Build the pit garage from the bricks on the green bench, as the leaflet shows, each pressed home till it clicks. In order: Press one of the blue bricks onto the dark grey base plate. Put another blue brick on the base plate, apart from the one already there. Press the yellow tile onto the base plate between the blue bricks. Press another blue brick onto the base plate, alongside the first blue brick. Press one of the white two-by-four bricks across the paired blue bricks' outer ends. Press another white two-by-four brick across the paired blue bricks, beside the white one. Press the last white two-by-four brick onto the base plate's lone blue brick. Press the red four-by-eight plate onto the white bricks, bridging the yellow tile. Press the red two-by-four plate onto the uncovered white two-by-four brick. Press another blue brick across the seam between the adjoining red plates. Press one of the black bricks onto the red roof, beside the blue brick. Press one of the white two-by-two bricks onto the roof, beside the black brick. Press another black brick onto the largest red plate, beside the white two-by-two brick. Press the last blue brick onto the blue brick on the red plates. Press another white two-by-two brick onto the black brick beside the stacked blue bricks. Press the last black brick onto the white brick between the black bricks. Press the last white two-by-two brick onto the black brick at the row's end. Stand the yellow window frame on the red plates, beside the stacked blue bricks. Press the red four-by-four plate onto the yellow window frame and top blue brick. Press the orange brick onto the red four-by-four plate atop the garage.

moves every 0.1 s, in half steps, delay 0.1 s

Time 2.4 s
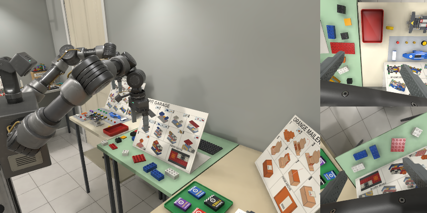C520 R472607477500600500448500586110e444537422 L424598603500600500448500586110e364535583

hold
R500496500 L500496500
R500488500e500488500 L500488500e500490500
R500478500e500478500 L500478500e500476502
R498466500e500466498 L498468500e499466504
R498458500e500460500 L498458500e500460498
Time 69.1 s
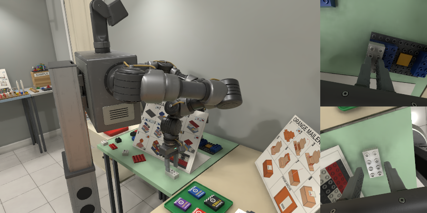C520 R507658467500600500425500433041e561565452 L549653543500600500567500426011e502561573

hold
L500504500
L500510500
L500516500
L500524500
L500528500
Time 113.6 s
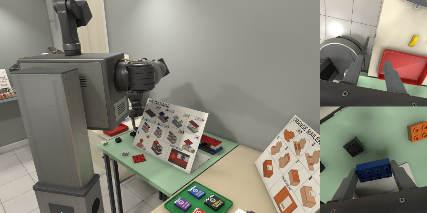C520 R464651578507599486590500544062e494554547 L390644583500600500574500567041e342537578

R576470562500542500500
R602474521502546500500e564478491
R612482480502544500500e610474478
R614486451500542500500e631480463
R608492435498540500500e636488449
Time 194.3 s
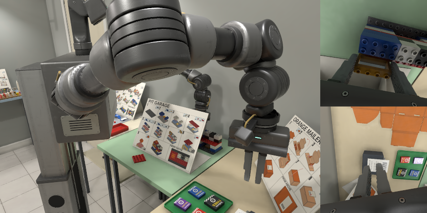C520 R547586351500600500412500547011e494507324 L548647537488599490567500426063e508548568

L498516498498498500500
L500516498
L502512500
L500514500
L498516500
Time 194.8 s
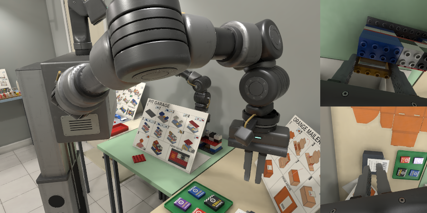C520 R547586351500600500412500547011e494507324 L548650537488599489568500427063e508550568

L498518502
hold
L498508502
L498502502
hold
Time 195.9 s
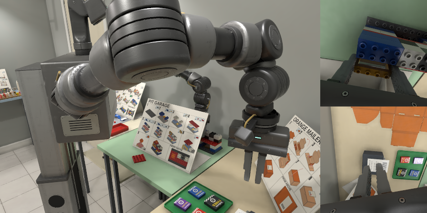C520 R548586351500600500412500547011e494507324 L548651537488599489568500427073e508551568

L500496500
L500472500
L500442500
L498414500504492498500
L494396499506484497500e486428521
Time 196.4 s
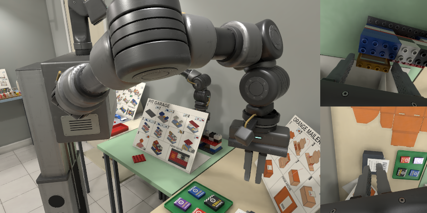C520 R548586351500600500412500547011e494507324 L548643537489599489569500427073e507544570

L487384494507478495500
L477382491507472495500
L465386488507468495500e467412523
L453390485506464497500e464398512
L442394481506460499500e463406508
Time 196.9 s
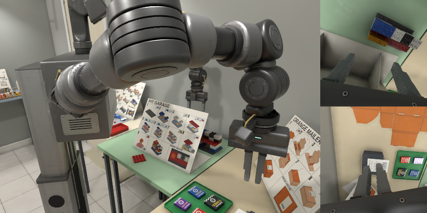C520 R548586351500600500412500547011e494507324 L542613535496600494584500446073e499521577

L432400478508456499500e459408504
L424416475508454499500e462418498
L420432473508456499500e463422492
L430460476504462500500e473446493
L446486482502470502500
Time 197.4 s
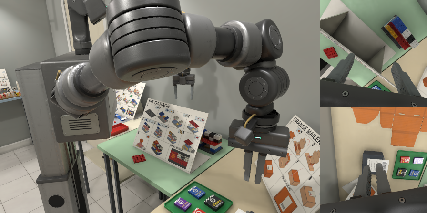C520 R547586351500600500412500547011e494507324 L524590529501600500598499482073e489501577

L471500489500484504500
L490502497
hold
L500500500500500500500
hold
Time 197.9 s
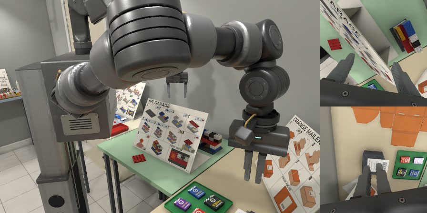C520 R548586351500600500412500547011e494507324 L518590527500600500600501493073e489500577

B499500500
B490500500
B475500500
B463500500
B458500500
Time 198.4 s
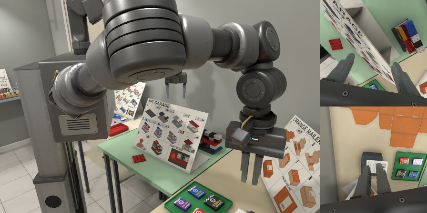C520 R542587351499600500412499547011e485507323 L513591526499600500600501493073e479500576

L486494498 B463500500
B477500500
hold
hold
hold
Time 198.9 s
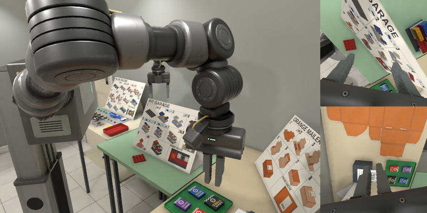C520 R527586349500600500412500547011e474507322 L497589524500600500600500493073e469500575

hold
hold
hold
hold
hold
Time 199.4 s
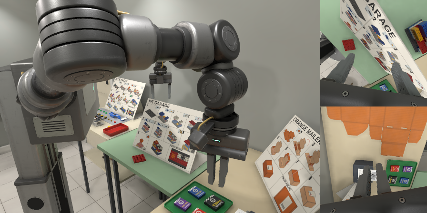C520 R526586349500600500412500547011e474507322 L497589524500600500600500493073e469500574

hold
hold
Re498508502 L481514492500496500500e498514500
L468534482498492498500
L460558476500488500500
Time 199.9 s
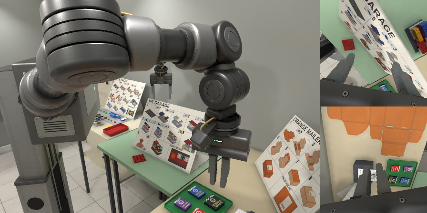C520 R527586349500600500412500547011e474508322 L496592523500600500600500495073e469503574

L457576473500486500500
L449592470500486500500
L449594470500484500500e551558471
L447598470498484500500e554568464
L449596472498484500500
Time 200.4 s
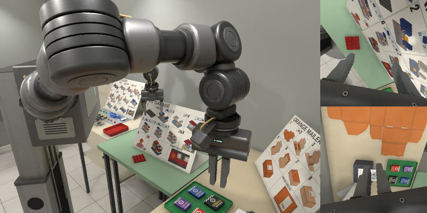C520 R528586349500600500412500547011e474508322 L484614516500600500600500508073e482517568

L451598472500486500500
L453600473500486500500
L457598473500486500500
Re500502500 L456598475500486500500e529604453
L460598478500486500500e521606460
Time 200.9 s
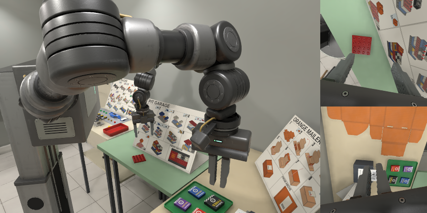C520 R528586349500600500412500547011e474508322 L471641508500600501598500522073e494544555

L464592480498488500500e507598469
L475576487498490500500e496582481
L487556494500494500500e490568499
L494532497e490544503
hold
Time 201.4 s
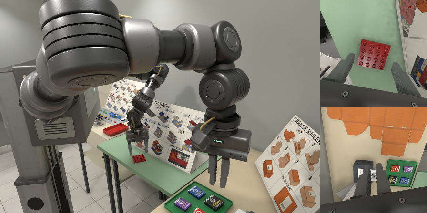C520 R528586349500600500412500547011e474508322 L464661505500600500595500530073e494564551

L500500500
hold
L500502500
L502518500
L502534500
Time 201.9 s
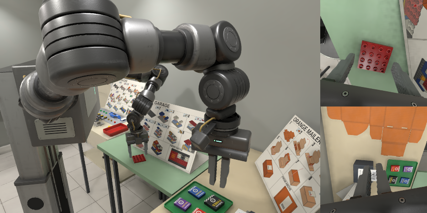C520 R527586349500600500412500547011e474508322 L464663504500600500595500530073e493566551

L500528502
L500514500
hold
L500502498500500500460
L500500500500500500460
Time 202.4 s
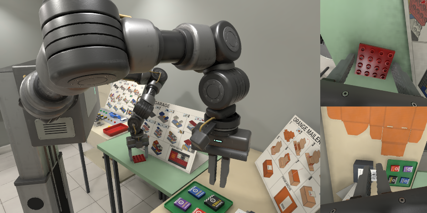C520 R527586349500600500412500547011e474508322 L464667504500600500595500530073e492569552

L500500500500500500460
L500500500500500500460
L500494500500500500490
L504470500500498500490
L512442501500496500490
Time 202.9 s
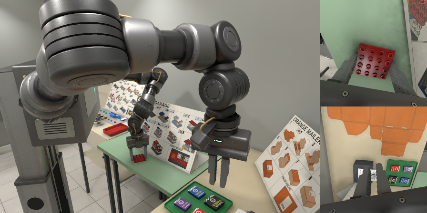C520 R528586349500600500412500547011e474508322 L465665504500600500595500531063e492567552

L528416501500494500500
L542398503500490500500
Re500500500 L550388501500488500500e500374514
L554386504500488500500
L562384507500490500500
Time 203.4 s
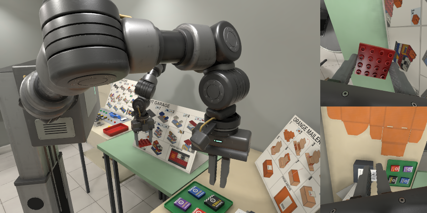C520 R528586349500600500412500547011e474508322 L476638505501600500592500539063e493539555

L563388511500494500500
L570390518
L576394524500502500500e456412533
L577400529500506502500e457424527
L581404533500510500500e459436522
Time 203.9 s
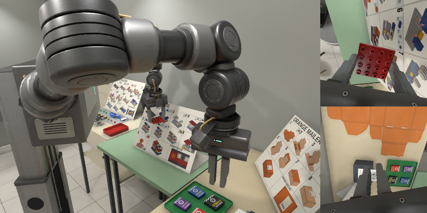C520 R527586349500600500412500547011e474508322 L495609510500600500592500539063e483514565

L586410540500514500500
L590414544502516500500
L593428548502514500500e483456488
L599446553500510498500e491456475
L600484557500500498500e509486473
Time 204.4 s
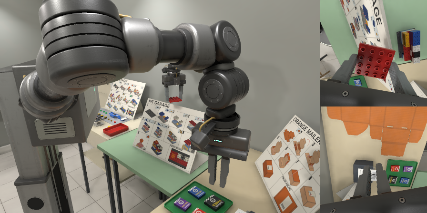C520 R527586349500600500412500547011e474508322 L519588522499600499596501528063e476501564

L598526559502486498500e529526477
L581574553502472498500e541566490
L561606545502464498500e542584499
L548620539500462498500e538588498
L545624533500464498500
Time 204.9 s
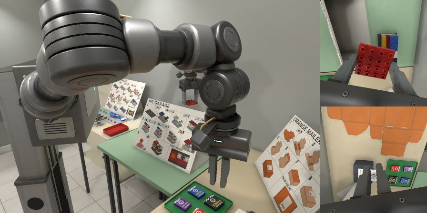C520 R528586349500600500412500547011e474508322 L539606535499600499587501550063e486517561

L548622525502468498500
L550620520502472498500
L547616515500480498500
L537604510500488498500
L520570502e515566475
